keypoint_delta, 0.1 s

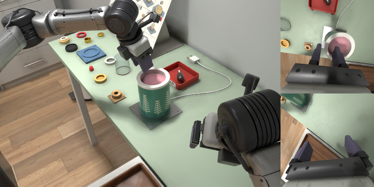R 121 430 335, -5 88 48, 97 16 -20, 94. L -33 463 682, 24 96 16, 56 0 -83, 34. Base. Camera 635, -6 65 76, 100 9 0

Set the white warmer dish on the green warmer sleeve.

R500500500 L480466486524499475485498533
